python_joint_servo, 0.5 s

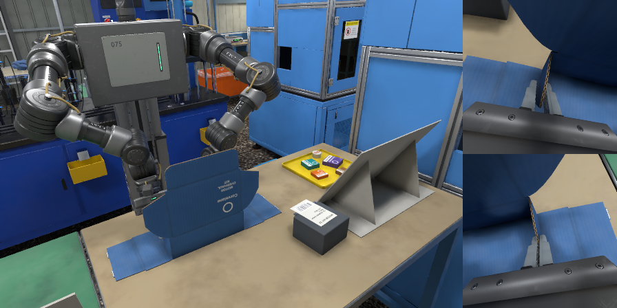R joints 76 11 -119 94 -51 -47 -15, 549 -89 42, 54 3 -84, 6 -100 0, 2. L joints 75 16 -124 94 -42 -53 -16, 564 147 23, 60 3 -80, 6 -100 0, 15. Torso joints 833. Base. Camera 1286 -211 633, -81 39 -43, 45 89 -4
right.servo_j([1.335, 0.192, -2.084, 1.647, -0.882, -0.826, -0.268])
right.gripper.move(0.002)
left.servo_j([1.312, 0.279, -2.171, 1.637, -0.733, -0.924, -0.288])
left.gripper.move(0.015)
torso.move(0.833)
base.move(0.000, 0.000, 0.000)

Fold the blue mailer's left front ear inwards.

right.servo_j([1.294, 0.186, -2.119, 1.584, -0.781, -0.823, -0.350])
right.gripper.move(0.003)
left.servo_j([1.346, 0.300, -2.062, 1.837, -1.066, -0.989, 0.001])
left.gripper.move(0.025)
